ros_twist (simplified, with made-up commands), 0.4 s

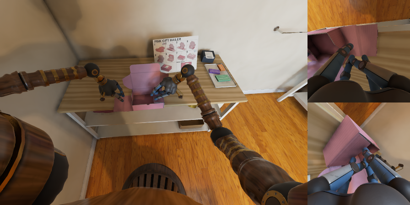R 664 65 902, -15 63 -76, -17 74 64, 0, tips 0 29 160, 24 5 188, -1 36 190, -31 4 189. L 612 353 886, 8 -28 -96, -76 61 -24, 0, tips 0 -26 162, 32 -6 190, -1 -35 190, -32 -3 190. Base. Head 8 55. Camera 108 13 1608, 57 8 -82, 14 -99 0

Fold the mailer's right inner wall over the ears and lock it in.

right_twist: {linear: {x: 0.000, y: 0.000, z: 0.000}, angular: {x: 0.00, y: 0.00, z: 0.00}}
right_gripper: {position: 0.000}
right_thumb: {thumb_x: 0.000, thumb_y: 0.000, thumb_z: 0.000}
right_index: {index_x: 0.000, index_y: 0.000, index_z: 0.000}
right_middle: {middle_x: 0.000, middle_y: 0.002, middle_z: 0.001}
right_ring: {ring_x: -0.003, ring_y: 0.000, ring_z: 0.002}
left_twist: {linear: {x: 0.003, y: 0.015, z: -0.071}, angular: {x: 0.53, y: 0.10, z: -0.03}}
left_gripper: {position: 0.000}
left_thumb: {thumb_x: 0.000, thumb_y: -0.003, thumb_z: -0.003}
left_index: {index_x: 0.000, index_y: 0.000, index_z: 0.000}
left_middle: {middle_x: 0.000, middle_y: 0.000, middle_z: 0.000}
left_ring: {ring_x: 0.000, ring_y: 0.000, ring_z: 0.000}
cmd_vel: {linear: {x: 0.000, y: 0.000}, angular: {z: 0.000}}
head: {pan: 0.00, tilt: 0.00}
